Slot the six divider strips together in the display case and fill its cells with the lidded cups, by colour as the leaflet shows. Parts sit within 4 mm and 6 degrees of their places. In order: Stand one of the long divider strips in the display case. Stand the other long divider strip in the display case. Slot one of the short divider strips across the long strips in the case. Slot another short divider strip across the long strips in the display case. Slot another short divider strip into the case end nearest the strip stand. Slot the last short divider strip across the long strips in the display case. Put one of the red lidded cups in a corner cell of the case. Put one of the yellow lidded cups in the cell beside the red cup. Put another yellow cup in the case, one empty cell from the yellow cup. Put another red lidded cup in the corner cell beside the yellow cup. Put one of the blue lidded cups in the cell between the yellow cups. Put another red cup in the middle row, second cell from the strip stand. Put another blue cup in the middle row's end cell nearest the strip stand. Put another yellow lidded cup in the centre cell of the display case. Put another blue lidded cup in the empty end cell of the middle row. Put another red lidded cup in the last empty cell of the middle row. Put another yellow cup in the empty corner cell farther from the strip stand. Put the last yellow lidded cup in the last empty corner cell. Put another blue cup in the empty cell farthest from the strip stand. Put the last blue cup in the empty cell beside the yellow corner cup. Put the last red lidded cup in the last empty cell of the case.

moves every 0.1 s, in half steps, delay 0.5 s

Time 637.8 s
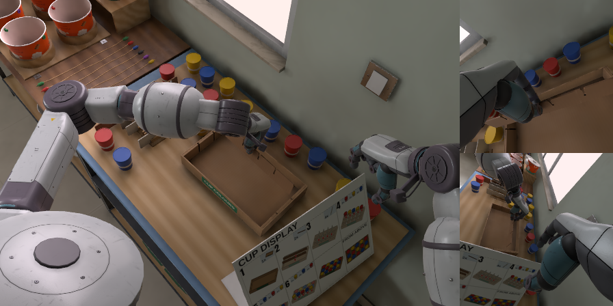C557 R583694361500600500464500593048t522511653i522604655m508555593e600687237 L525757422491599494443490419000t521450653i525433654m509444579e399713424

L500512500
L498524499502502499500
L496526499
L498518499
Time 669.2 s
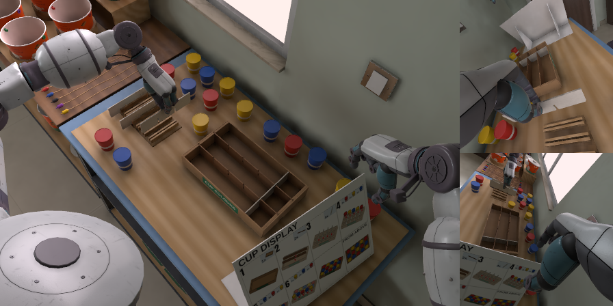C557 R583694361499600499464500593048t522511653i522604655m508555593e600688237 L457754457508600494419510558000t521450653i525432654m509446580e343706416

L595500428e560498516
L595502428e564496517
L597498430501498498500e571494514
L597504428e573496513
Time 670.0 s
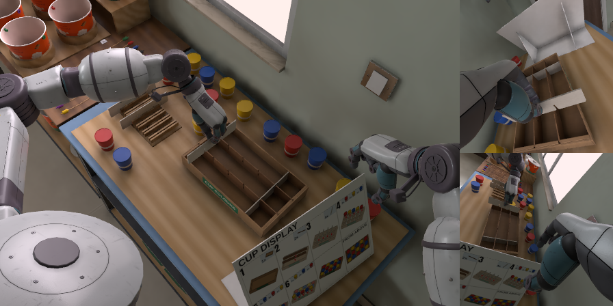C557 R583694361500600500464500593048t522511653i522604655m508555593e600687237 L496754428508599494418510557000t521450653i525432654m509445579e364705422

L539532471e535514501
L518528488e515512500
L503520497
hold
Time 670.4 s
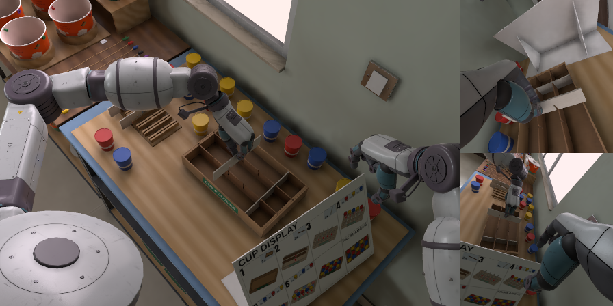C557 R583694361500600500464500593048t522511653i522604655m508555593e600687237 L515754414508600494418510556000t521450653i525432654m509445579e380704425

hold
hold
L499512502
L497526503498498499500
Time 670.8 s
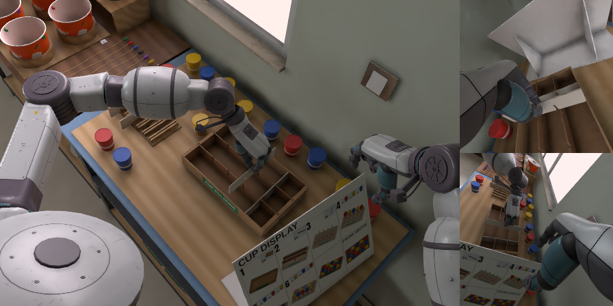C557 R583694361499600500464500593048t522511653i522604655m508555593e600687237 L525759407508600494417510555000t521450653i525432654m509445579e389705425

L497534503
L498534501
L500534500
L500540500e502516499
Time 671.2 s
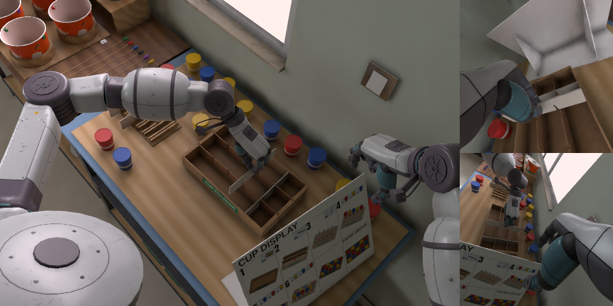C557 R583694361500600500464500593048t522511653i522604655m508555593e600687237 L525760407509599494417510555000t521450653i525432654m509445579e388705425

L500544500e502518499
L500542500e502518499
L500534500e502516499
L500522500
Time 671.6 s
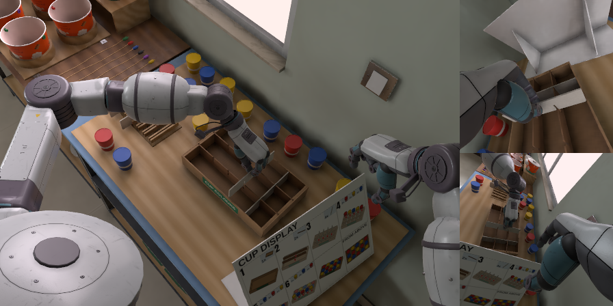C557 R583694361500600500464500593048t522511653i522604655m508555593e600687237 L524765407509599494417511554000t521450653i525432654m509445579e388709425

L500512500
hold
hold
hold
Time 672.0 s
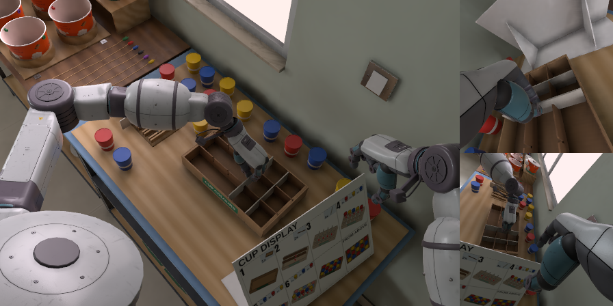C557 R583694361500600500464500593048t522511653i522604655m508555593e600687237 L524774407509599493417511554000t521450653i525432654m509445579e388713425

L500500500t501494498i501506498
L500498500t499500500i500501500
Lt500501500i500499500
hold
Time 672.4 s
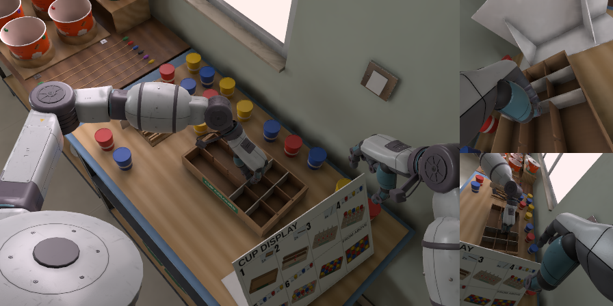C557 R583694361500600500464500593048t522511653i522604655m508555593e600687237 L524777407509599494417511554000t521450653i525432654m509445579e388714424

Lt501500500i500499500
L500494500t501501500i500499500
L500474500t500505500i499495500m500500501
L497450503t500507500i499494500m500502504
L481428516t500505500i499496500m500501508e479464503
L460422529i500499500m500500506e460460502
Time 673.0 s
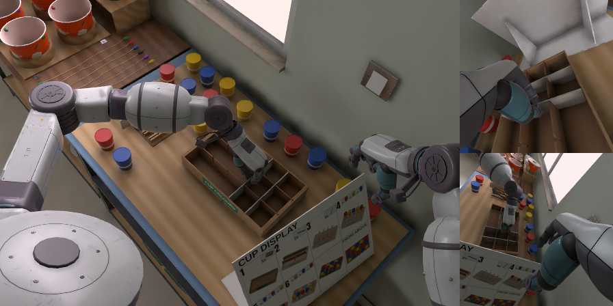C557 R583694361500600500464500593048t522511653i522604655m508555593e600687237 L524776407509599494417511554000t521452653i525430655m509445579e388714424

L436438548m500500503e440472499
L420464560500502500500m500500503e433492495
L412484570e428502492
L412494570m500500503e430504490
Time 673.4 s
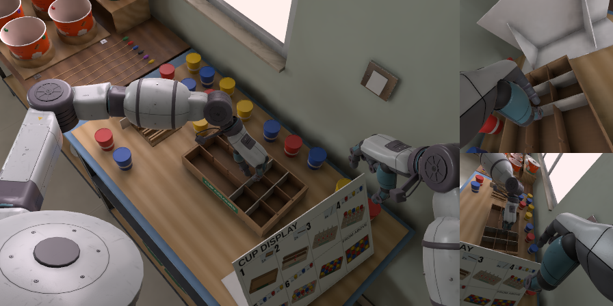C557 R583694361499600500464500593048t522511653i522604655m508555593e600687237 L524770408509599494417511554001t521457653i524425655m509446582e388712425

L410500568m500500503e431504488
L410500568499502502500e435502487
L410500570m499499503e439502486
L410502570e444502485
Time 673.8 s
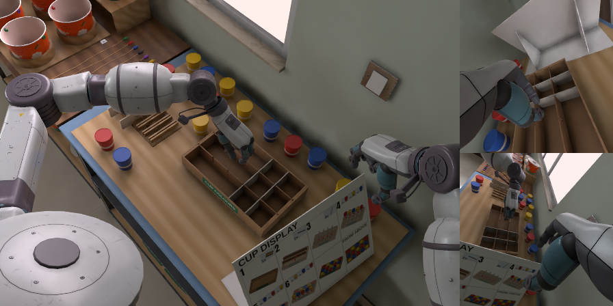C557 R583694361499600500464500593048t522511653i522604655m508555593e600687237 L511759417510599494417511555002t521458653i524425655m509446588e377707424

L410502570499502502500e446504484
L410500570e454498486
L410500570e455500484
L412498568e458496485
